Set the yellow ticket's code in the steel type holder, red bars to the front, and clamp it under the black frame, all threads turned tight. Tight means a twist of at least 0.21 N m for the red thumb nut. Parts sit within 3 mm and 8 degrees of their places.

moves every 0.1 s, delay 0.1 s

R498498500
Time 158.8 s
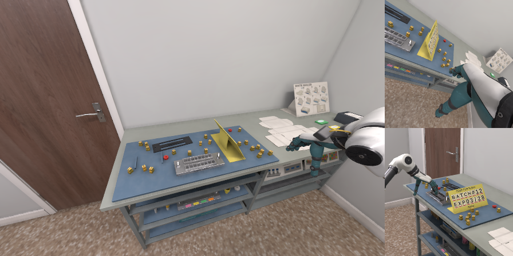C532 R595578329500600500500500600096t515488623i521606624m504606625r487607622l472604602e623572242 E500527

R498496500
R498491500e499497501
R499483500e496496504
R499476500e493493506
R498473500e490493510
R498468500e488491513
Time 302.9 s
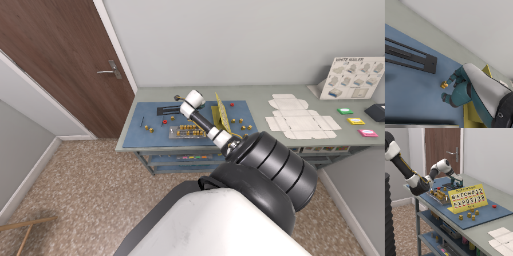C553 R506649403501600499524500597015t515526624i515568626m506544574r490541565l479540559e543612311 E454553

R505510506r500499501
R501505501
hold
hold
hold
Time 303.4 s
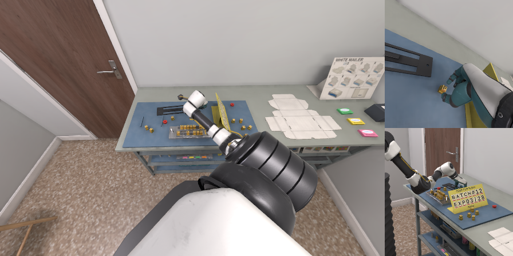C553 R510654407500600500528500596015t515526624i515568626m506544574r490540566l479539560e542612313 E454553

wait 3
R500500500500501500500
R501502501
R501505501
R501507501t499505500i500494500
R500508500
R500506500t500504500i501494500
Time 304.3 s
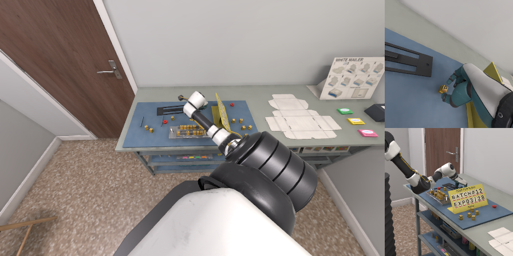C553 R510655408500600500529500596015t515526624i515568626m506544574r490540566l479539560e541612312 E454553

R499504499t500504500i501493500
R499502499t500504500i500494500
Rt500504500i500493500
Rt501503499i501495498
Rt501508497i502491496m500500497r500501498l500501498
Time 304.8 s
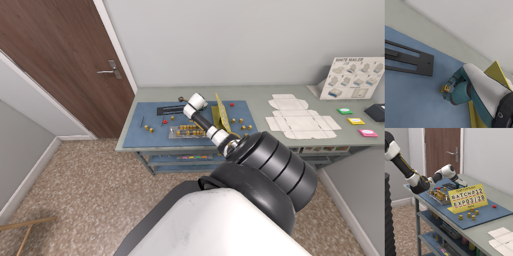C553 R510658408500600500529500596005t515531625i515559627m506544574r490540566l479539560e540612312 E454553

Rt501513496i502486494r500500497l501500497
Rt501513496i502487495m500500497l501501497
Rm500500497r500500497l501501497
R500494498m500500497r500500497
R499489496m500500497l500500498
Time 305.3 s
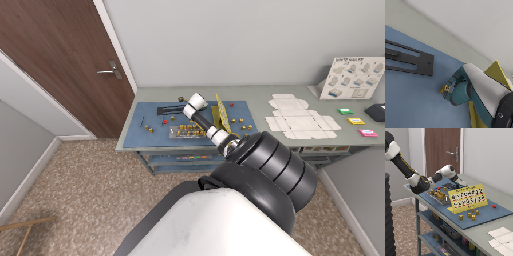C553 R510659408500600500529500596004t515532624i516558625m506544571r491540563l479540556e540612312 E454553

R495479489500498500500m500500497r499500497l500500498
R490472480500496500500
R484469467500493499500m500500497r500501497l500501498
R479472455500491499500
R473481443500489500500m500500497r500501498l500501498
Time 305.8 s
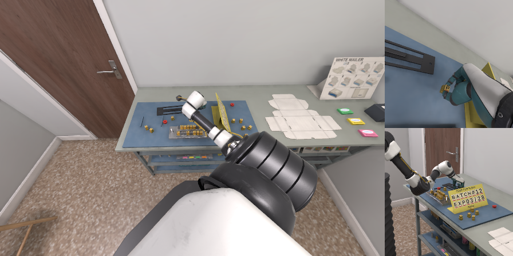C553 R507650401500600500525500597004t515532624i516558625m506544567r490540559l479541553e545613310 E454553

R470490437500488500500
R469496436499487500500m500501497r499501499
R471498441499488500500
R476499451499490500500
R482500462499492500500r500502499l500500499
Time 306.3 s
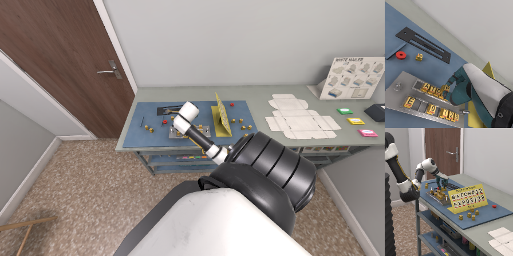C553 R494645374501600500506500600005t515532624i516558625m506545563r490542557l478542551e543622292 E454553

R488501477500495500500
R493502488500497501500
R497504496
R499506498
hold
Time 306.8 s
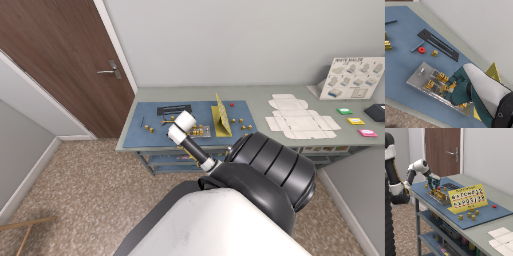C553 R489646363500600500498500600005t515532624i516558625m506545562r490543556l478542551e538625281 E454553

R499502499
hold
hold
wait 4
R499500500500502500500
R499502501499504500500
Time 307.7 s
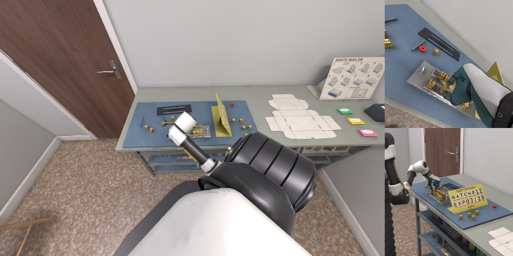C553 R489648363500600500498500600005t515532624i516558625m506545562r490543556l478542551e538626281 E454553

R499505501499504500500
R499506500
R499507499
R500507499
R500505499
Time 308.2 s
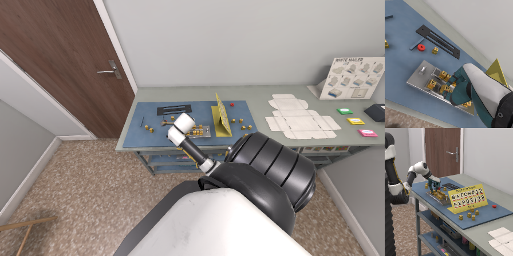C553 R488650363500600499502501600005t515532624i516558625m506545562r490543556l478542551e537626280 E454553

R499503500
R499501500
hold
hold
R499498499
